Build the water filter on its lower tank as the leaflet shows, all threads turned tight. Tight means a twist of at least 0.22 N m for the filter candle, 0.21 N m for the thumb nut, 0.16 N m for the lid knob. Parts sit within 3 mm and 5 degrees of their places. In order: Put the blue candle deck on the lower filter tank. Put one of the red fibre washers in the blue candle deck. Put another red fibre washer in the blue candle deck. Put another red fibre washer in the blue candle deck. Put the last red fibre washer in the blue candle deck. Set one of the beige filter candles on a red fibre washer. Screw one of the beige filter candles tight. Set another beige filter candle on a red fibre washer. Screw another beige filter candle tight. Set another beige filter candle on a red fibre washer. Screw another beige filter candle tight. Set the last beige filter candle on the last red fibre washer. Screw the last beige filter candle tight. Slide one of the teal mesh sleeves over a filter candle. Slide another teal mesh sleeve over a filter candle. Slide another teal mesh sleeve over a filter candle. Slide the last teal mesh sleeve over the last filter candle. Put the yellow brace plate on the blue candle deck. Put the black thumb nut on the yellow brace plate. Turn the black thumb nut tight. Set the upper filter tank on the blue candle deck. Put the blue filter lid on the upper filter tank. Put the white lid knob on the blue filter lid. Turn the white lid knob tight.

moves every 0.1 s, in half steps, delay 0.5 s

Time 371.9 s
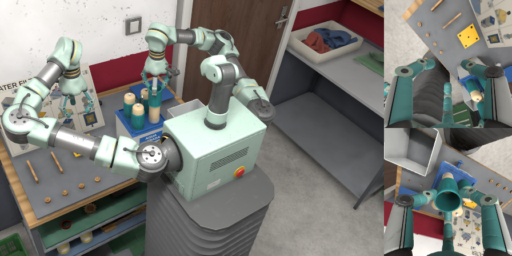C542 R489728552500600501413501451048t500468646i528516646m473516646e550687580 L422724508500600500451500587059t500538647i533482646m467481646e404684443

R503550498
R504536500
R504518500
hold
hold
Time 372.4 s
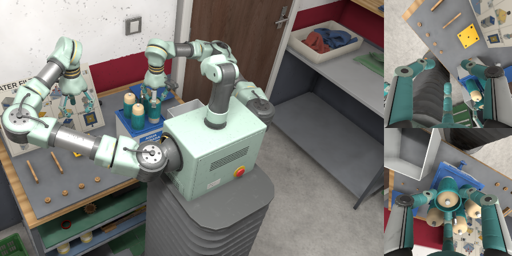C542 R489744552500600500413501451048t500468646i528516646m473516646e550700581 L422724509500600500451500587059t500538647i533482646m467481646e404684443

hold
Rt500504499i494497498m505497498 L498518513500514500500t500509500i507495500m492496500
R502498499500502500500t500499500i499500500m501500500 L494542529500530500500t500517500i515491500m485492500
Rt500498500i501501500m499501500 L490570546500550500500t500524500i521488500m479488500
R503494501t500497500i503501500m498501500 L488584557500560500500t500524500i524486500m477486500
R504468500t500497500i503502500m497502500 L485594560501566502500t500522500i521488500m479488500
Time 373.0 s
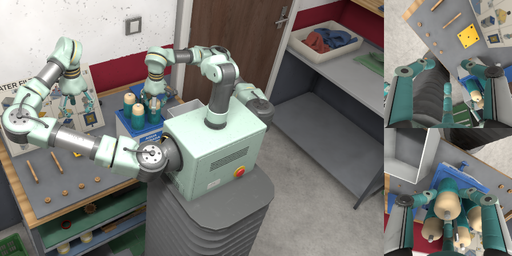C542 R489751552500600500413501451048t500468646i528516646m473516646e551706582 L422724508500600500451500587059t500538647i533482646m467481646e404684443

R504436500 L485598563501570502500
R507404500m497502500 L485600563503570501500t500508500
R514390503t500499500i501501500m498501500 L485600563502570499500
R538404524 L485600560503570501500
R564430548m499500500 L487602559501570502500
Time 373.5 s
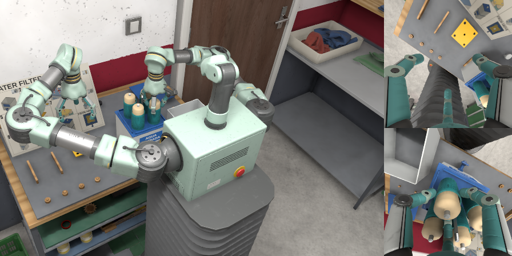C542 R489751552501600500412501452053t500465646i530517646m471517646e551706582 L419737517501600499480501598114t500565647i556468647m444467647e403689448

R588460568 L490606553501570502500
R600476575 L492610545501566502500
R602484576 L494610532503562501500
R600486575 L495606519503556501500
R599486573500500500500 L498592508503546501500
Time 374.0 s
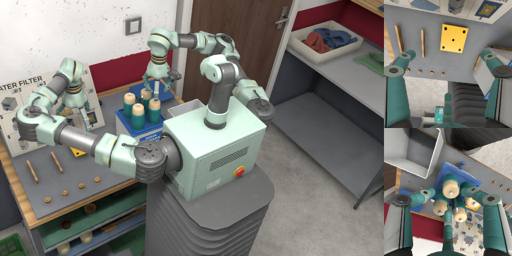C542 R491732553500600501413501452059t500463646i532518646m468519646e552692581 L415758530501600500529500596136t500576647i566462647m434462647e405699460

R598488572 L500572500501534502500
R598486572 L501542497500520500500
R595488571
R582488562
R565490549
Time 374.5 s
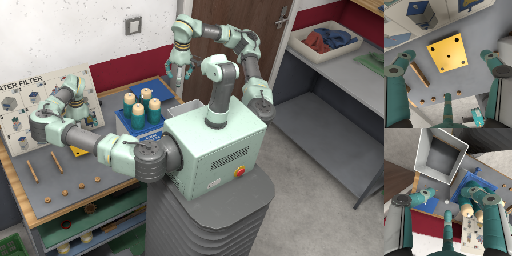C542 R514726572500600500412500452059t500463646i532518646m467519646e577687585 L413785540501600500575500567136t500576647i566462647m434462647e408711470

R538492528
hold
L501498497
R500498496
hold
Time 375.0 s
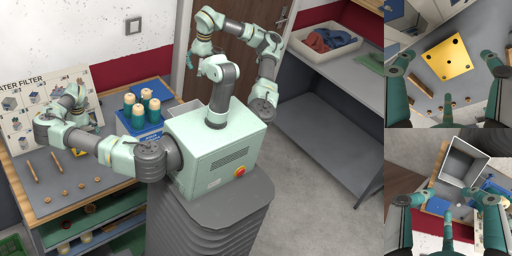C542 R533724586500600500412500452059t500462646i532518646m467519646e600686583 L413793540501600499582500557136t500576647i566462647m434462647e409716471

hold
hold
L502496499
R500498496 L503496501
hold
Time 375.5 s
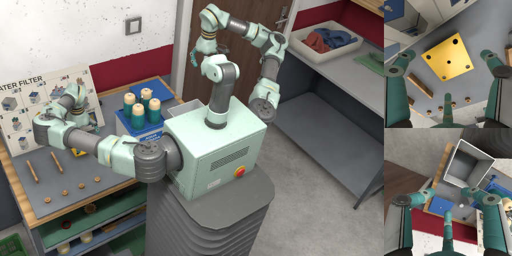C542 R538723590500600500412500452059t500462646i532518646m467519646e605685582 L413793540501600500582500557136t500576647i566462647m434462647e409716471

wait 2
L501518497
L500538496503500501500t500497500i497501500m503501500
L500548496t500496501i495503502m505503502
L500540496t500497500i498501500m502501500
L501532497t500496500i495503501m505503501
